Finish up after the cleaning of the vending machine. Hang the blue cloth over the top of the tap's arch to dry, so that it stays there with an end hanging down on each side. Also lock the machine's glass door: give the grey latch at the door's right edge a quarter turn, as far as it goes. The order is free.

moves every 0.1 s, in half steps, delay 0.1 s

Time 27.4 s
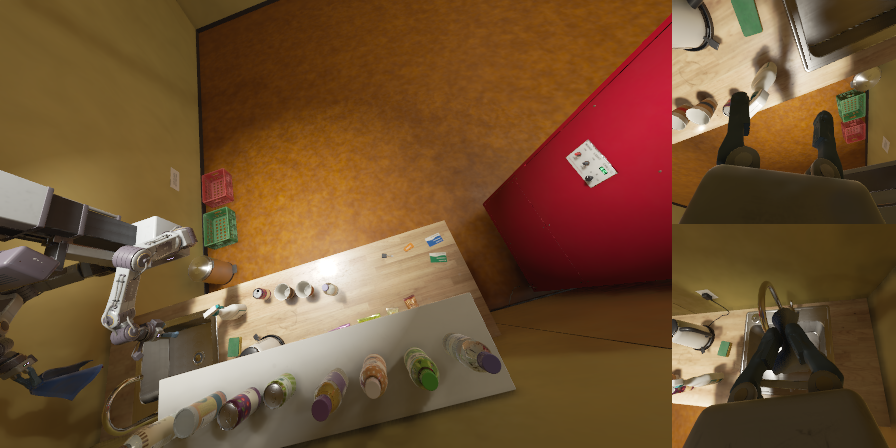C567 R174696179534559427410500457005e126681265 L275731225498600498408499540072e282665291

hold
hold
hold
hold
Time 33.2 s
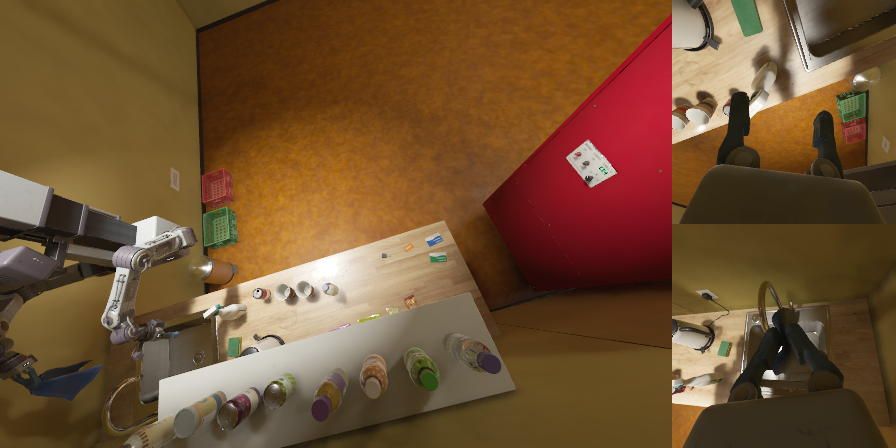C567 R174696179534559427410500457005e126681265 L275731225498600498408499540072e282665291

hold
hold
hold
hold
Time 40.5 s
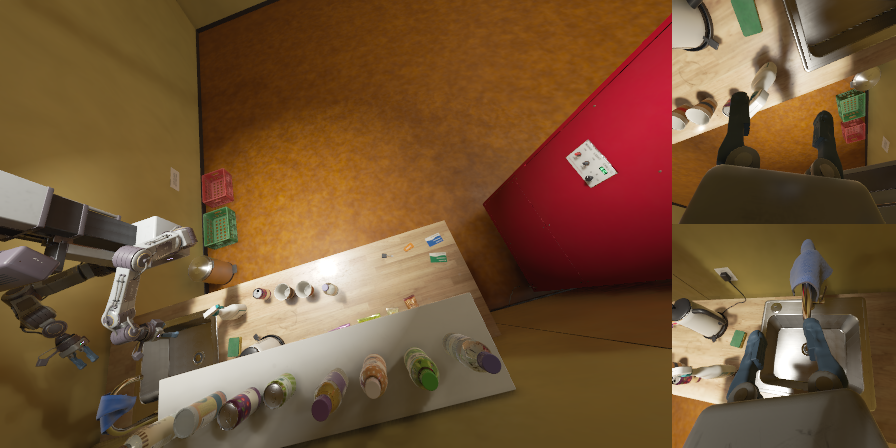C567 R202715195541556428413500450042e128685259 L275731226498600498408499540072e282665291

hold
R499500501
hold
hold
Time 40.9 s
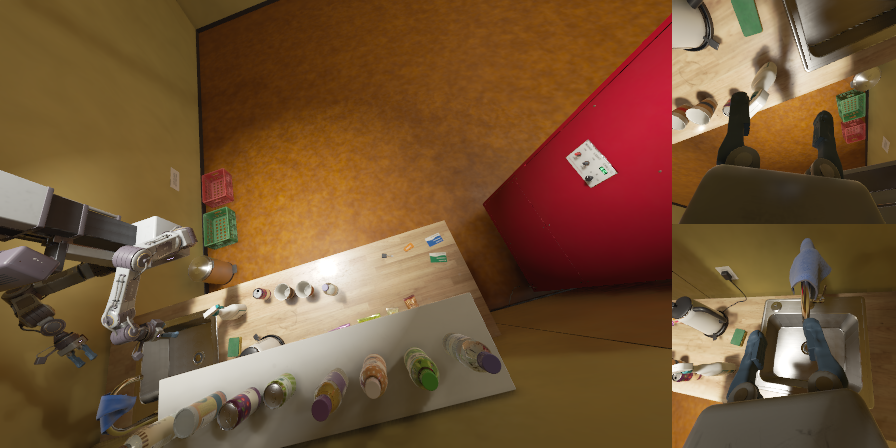C567 R201714196542556429414500449042e127685260 L275731225498600498408499540072e282665291

hold
B500501500
B499503500
B497506500
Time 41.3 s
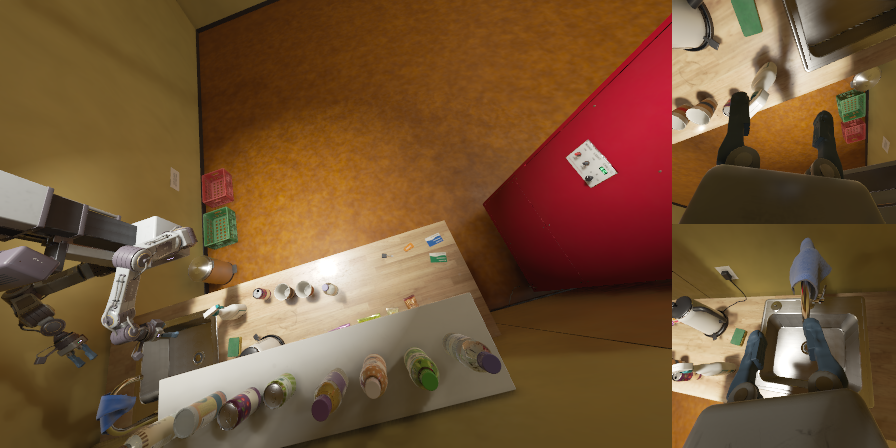C567 R201714196542556429414500449042e127685260 L275731225498600498408499540072e282665291

B495509500
B494512500
B492516500
B491519500
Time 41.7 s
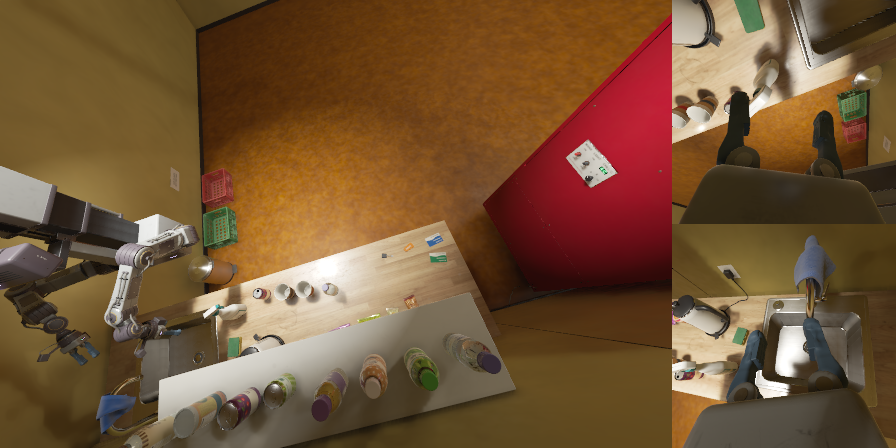C567 R204714199542556429414500449042e130685263 L278731228498600498408499540072e285665293

B489522501
B488524501
B486527500
B485530500
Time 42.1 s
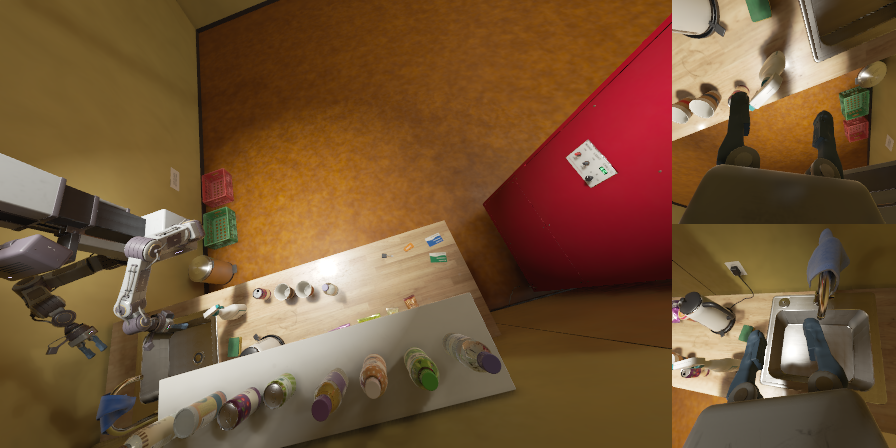C567 R211714204542556429414500449042e137685269 L284731234498600498408499540072e292665300

B484534500
B482536501
B481539501
B480541501
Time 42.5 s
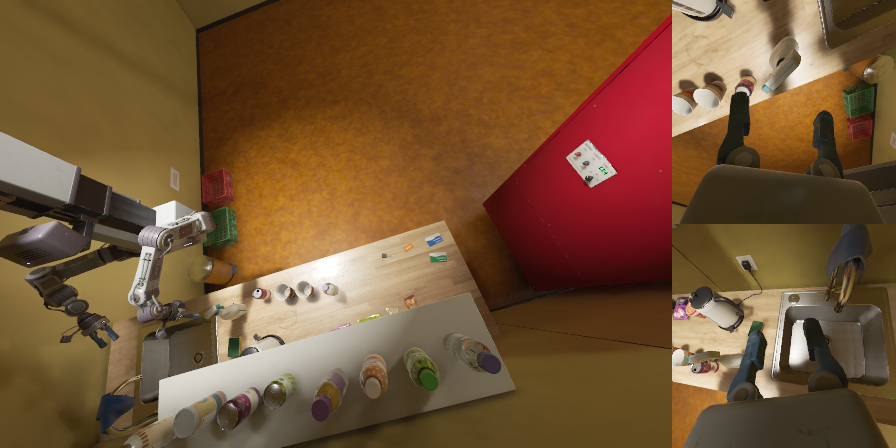C567 R224714215542556429414500449042e149685280 L297731245498600498408499540072e304665310

B479544500
B477546500
B476549500
B475551501
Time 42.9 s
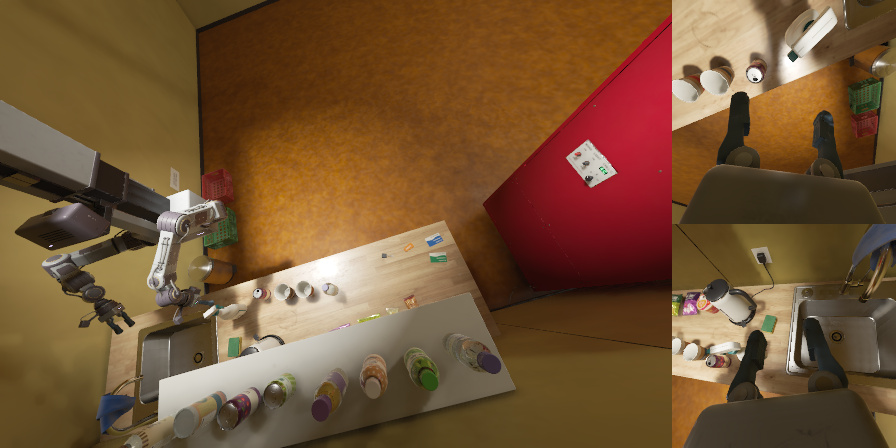C567 R239714229542556429414500449042e164685293 L313731259498600498408499540072e320665324

B474553501
B472555501
B471557501
B471559501
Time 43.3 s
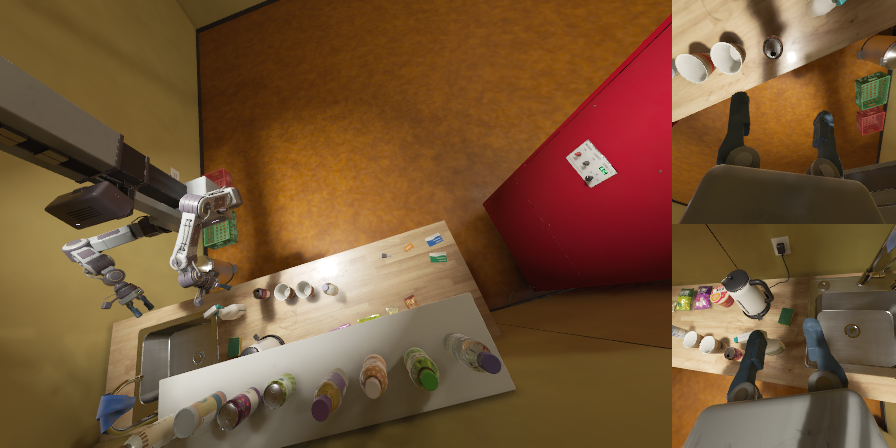C567 R258714246542556429414500449042e183685310 L332731276498600498408499539072e338665341

B471561500
B470562500
B469563501
B468564501
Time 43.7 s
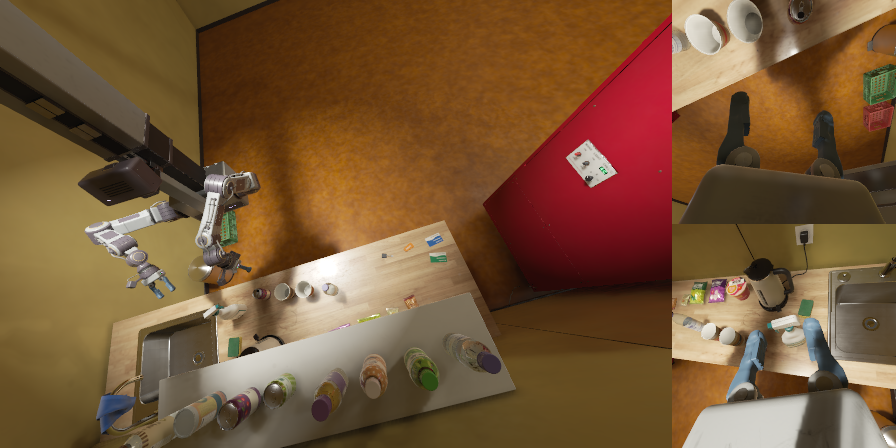C567 R277714262542556429414500449042e205685329 L350731292498600498408499539072e360665360

B467566501
B467567501
B466568501
B466569501
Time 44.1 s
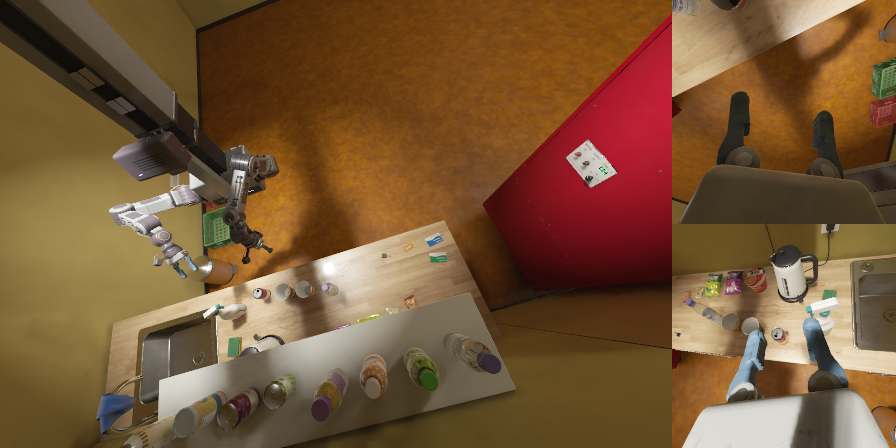C567 R300714283543556429414500448042e228685349 L374731313498600498408499539072e383665381

B466569501
B466569501
B466570501
B465570501
